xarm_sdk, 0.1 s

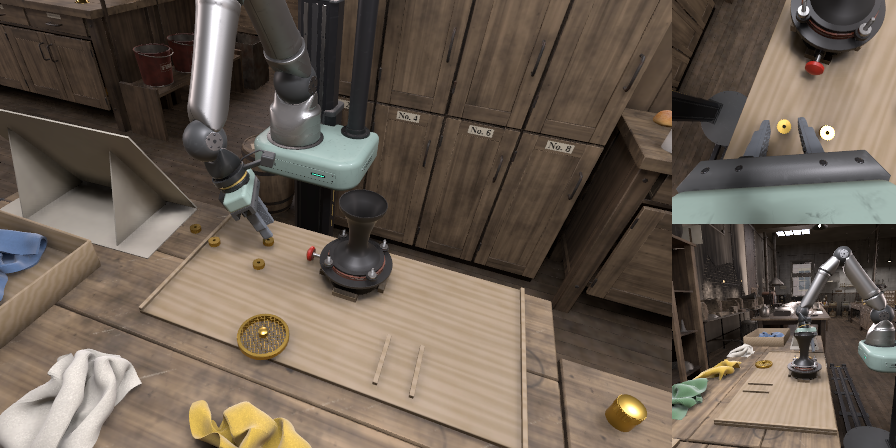R 429 116 65, -19 42 -89, 90 43 1, 39. Camera 1011 462 610, -74 -24 -62, -36 93 6
arm.set_servo_cartesian([429.4, 116.3, 64.8, 179.2, -27.1, 115.8])
arm.set_gripper_position(301)

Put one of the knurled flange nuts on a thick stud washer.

arm.set_servo_cartesian([428.7, 115.2, 58.8, 180.1, -26.8, 114.6])
